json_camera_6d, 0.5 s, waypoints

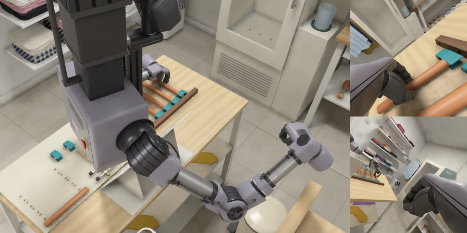R 407 78 1454, -14 23 96, -14 -97 22, 0, tips 14 40 124, 21 50 125, 5 50 124, -12 41 60, -27 39 55. L -67 -180 2108, -5 69 72, -63 54 -55, 18, tips 15 -30 124, 22 -64 125, 5 -63 125, -12 -43 55, -28 -40 51. Base. Camera 2231, 5 -68 -73
{"right": {"position": [0.407, 0.078, 1.454], "rotation": [-0.981, 0.101, -0.164, -0.136, -0.967, 0.215], "gripper": 0.000, "thumb": [0.014, 0.040, 0.124], "index": [0.021, 0.050, 0.125], "middle": [0.005, 0.050, 0.124], "ring": [-0.012, 0.041, 0.060], "little": [-0.027, 0.039, 0.055]}, "left": {"position": [-0.067, -0.180, 2.108], "rotation": [0.774, 0.482, -0.410, -0.632, 0.541, -0.555], "gripper": 0.018, "thumb": [0.015, -0.030, 0.124], "index": [0.022, -0.064, 0.125], "middle": [0.005, -0.063, 0.125], "ring": [-0.012, -0.043, 0.055], "little": [-0.028, -0.040, 0.051]}, "base": [0.000, 0.000, 0.000]}

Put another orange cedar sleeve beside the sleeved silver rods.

{"right": {"position": [0.407, 0.078, 1.454], "rotation": [-0.981, 0.101, -0.164, -0.136, -0.967, 0.215], "gripper": 0.000, "thumb": [0.016, 0.044, 0.123], "index": [0.021, 0.049, 0.124], "middle": [0.005, 0.049, 0.125], "ring": [-0.012, 0.041, 0.060], "little": [-0.027, 0.039, 0.055]}, "left": {"position": [-0.059, -0.175, 2.106], "rotation": [0.774, 0.482, -0.411, -0.632, 0.542, -0.555], "gripper": 0.004, "thumb": [0.015, -0.034, 0.123], "index": [0.022, -0.062, 0.125], "middle": [0.005, -0.061, 0.125], "ring": [-0.012, -0.042, 0.056], "little": [-0.027, -0.039, 0.052]}, "base": [0.000, 0.000, 0.000]}
